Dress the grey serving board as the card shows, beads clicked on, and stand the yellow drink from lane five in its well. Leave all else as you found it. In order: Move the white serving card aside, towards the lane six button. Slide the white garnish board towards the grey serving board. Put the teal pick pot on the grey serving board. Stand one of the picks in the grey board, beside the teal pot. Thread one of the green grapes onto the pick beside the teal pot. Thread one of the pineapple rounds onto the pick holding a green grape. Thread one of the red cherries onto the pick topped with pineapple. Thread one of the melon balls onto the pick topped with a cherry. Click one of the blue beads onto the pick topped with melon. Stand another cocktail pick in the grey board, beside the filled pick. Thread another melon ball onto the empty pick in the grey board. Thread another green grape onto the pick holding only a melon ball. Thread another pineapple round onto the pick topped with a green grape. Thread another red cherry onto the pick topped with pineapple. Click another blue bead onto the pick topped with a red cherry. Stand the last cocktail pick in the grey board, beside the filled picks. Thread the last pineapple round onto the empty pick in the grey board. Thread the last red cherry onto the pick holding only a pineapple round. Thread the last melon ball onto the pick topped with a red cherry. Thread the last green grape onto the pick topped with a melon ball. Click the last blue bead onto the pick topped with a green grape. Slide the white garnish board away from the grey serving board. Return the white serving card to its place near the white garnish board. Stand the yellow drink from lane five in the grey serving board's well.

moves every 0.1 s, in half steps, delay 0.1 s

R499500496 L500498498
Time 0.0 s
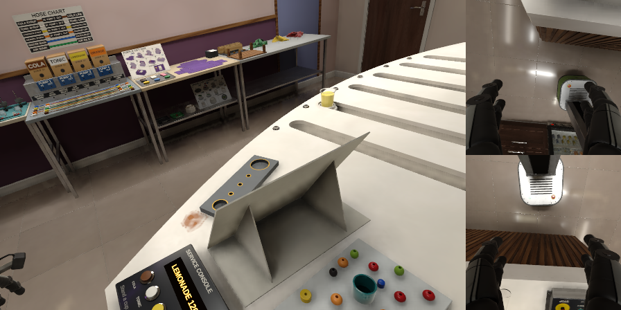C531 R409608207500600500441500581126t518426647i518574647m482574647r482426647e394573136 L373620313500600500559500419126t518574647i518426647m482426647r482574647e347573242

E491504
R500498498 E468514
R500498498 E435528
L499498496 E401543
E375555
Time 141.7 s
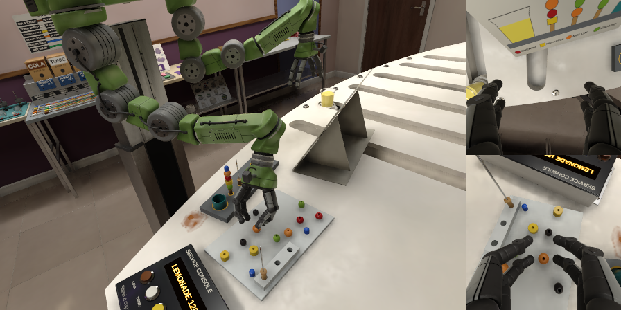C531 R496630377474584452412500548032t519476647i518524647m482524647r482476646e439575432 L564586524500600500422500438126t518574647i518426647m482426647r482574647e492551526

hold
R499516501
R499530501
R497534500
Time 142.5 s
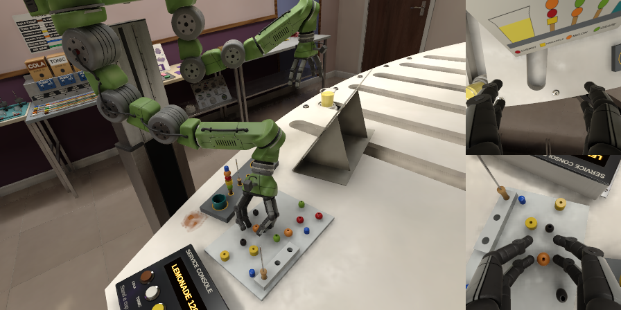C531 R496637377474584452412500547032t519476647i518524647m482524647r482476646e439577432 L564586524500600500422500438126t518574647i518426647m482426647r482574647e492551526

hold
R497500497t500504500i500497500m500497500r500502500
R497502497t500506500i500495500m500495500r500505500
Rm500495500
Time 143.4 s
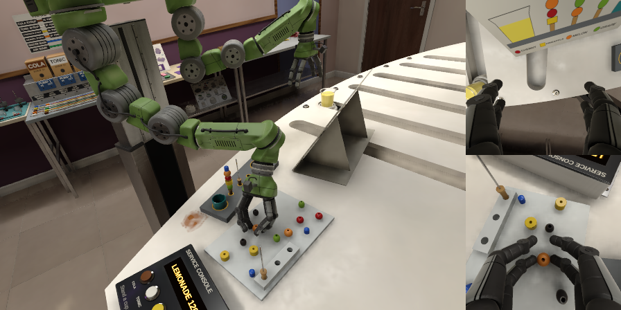C531 R496638377474584452412500547018t519484647i518517646m482518647r482481646e439577432 L564586524500600500422500438126t518574647i518426647m482426647r482574647e492551526

R490432523500498500500t500497501
R482424546r500503500
R476418565500498503500r500504500
R473420573500498503500m500497499
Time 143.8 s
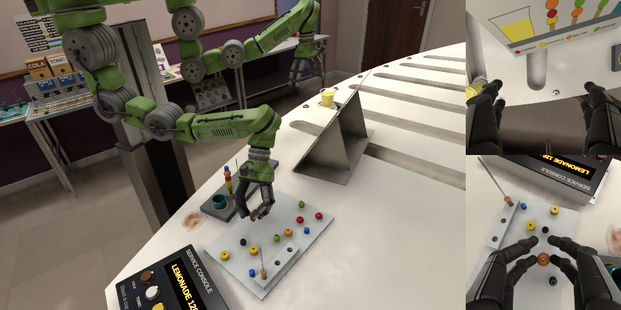C531 R495625381476584452411501546015t518485646i518515646m482518647r482482647e436575435 L564586524500600500422500438126t518574647i518426647m482426647r482574647e492551526

R471424579501498501500r500504499
R472432580501498501500r500504499
R471448582500498503500m500496499r500505499
R469466583500498503500r500505498
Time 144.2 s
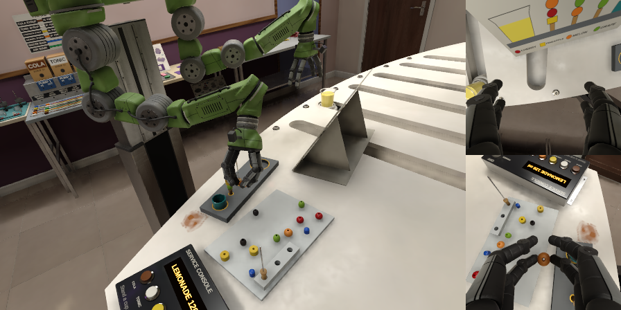C531 R489608399477584451410501544016t519484646i518516646m482518647r482482647e427567443 L564586524500600500422500438126t518574647i518426647m482426647r482574647e492551526

R469482583500498503500
R471494579500498503500m500495498r500505498
R474500566501498501500
R481502547501498501500m500494498r500505498
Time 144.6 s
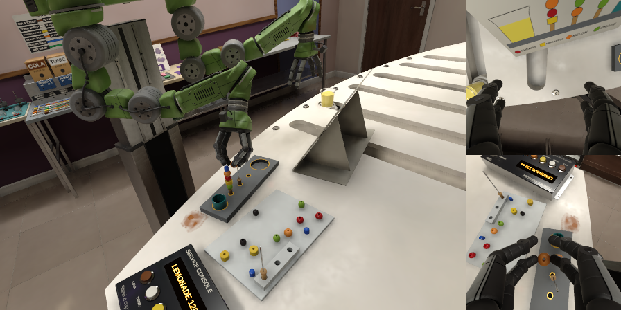C531 R483605416478584450409501541016t519484646i518516646m482518647r482483647e420564447 L564586524500600500422500438126t518574647i518426647m482426647r482574647e492551526

R490500526
Rm500494498
R497500500m500493498r500506498
hold
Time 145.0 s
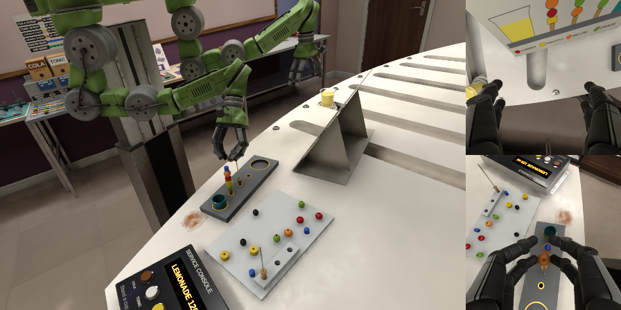C531 R482605421478584450409501541016t519484646i518516646m482518647r482483647e419563448 L564586524500600500422500438126t518574647i518426647m482426647r482574647e492551526

hold
R503500514m500493498
R511500529m500492498r500507498
R514502535
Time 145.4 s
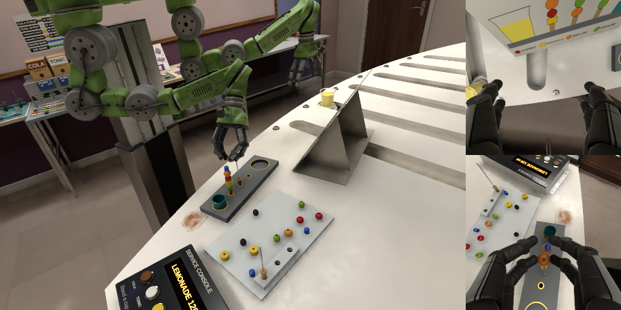C531 R482605422478584450409500541016t519484646i518516646m482518647r482483647e420563448 L564586524500600500422500438126t518574647i518426647m482426647r482574647e492551526

R513504531
R506508520
R500510508
R497514500m500492497r500508497
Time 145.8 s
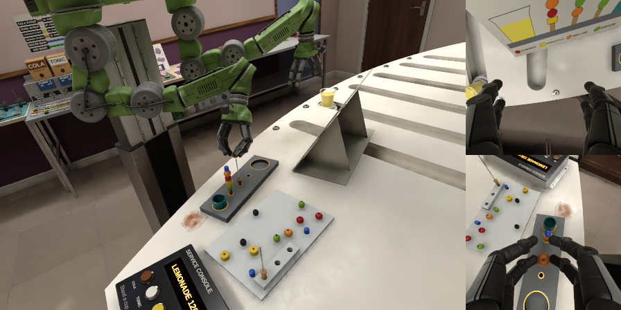C531 R485607428478584450409500541016t519484646i518516646m482517647r482482647e423563450 L564586524500600500422500438126t518574647i518426647m482426647r482574647e492551526

R496522499
R496540499m500491497
R496556499e500532500 Le503498500
R497568500r500509497
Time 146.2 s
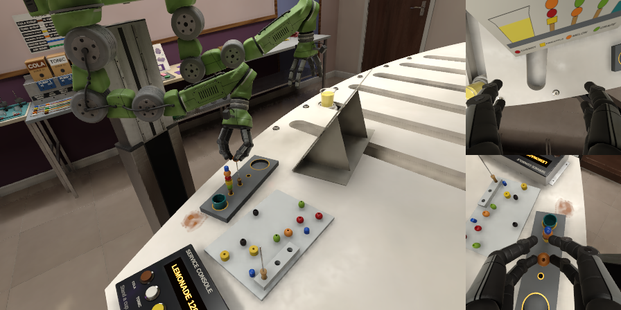C531 R485613428478584450409500541016t519484646i518516646m482517647r482482647e423568450 L564586524500600500422500438126t518574647i518426647m482426647r482574647e492551526

R497572500
R497564500
R496548499
R499524499m500491497r500510497
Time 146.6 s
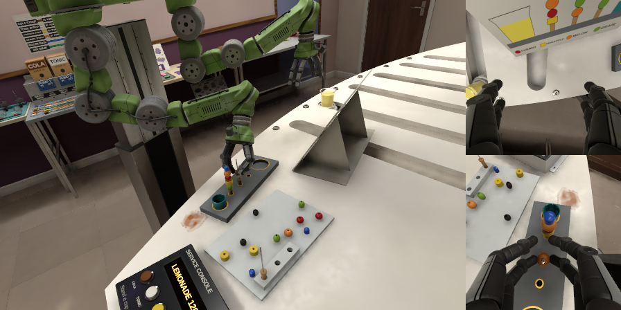C531 R485627428477584450409500541016t519484646i518516646m482517647r482483647e423576450 L564586524500600500422500438126t518574647i518426647m482426647r482574647e492551526

hold
hold
hold
Rt500494500i500506500m500497497r500504497
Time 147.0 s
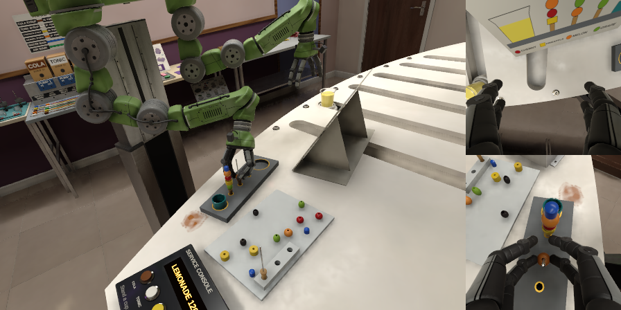C531 R485629428478584450409500541016t519484646i518516646m482517647r482483647e423576450 L564586524500600500422500438126t518574647i518426647m482426647r482574647e492551526

R497496500t500490500i500510500m500502497r500499497
Rm500504497r500497497
R496494499m500504498r500496498
R496488499m500505500r500495500
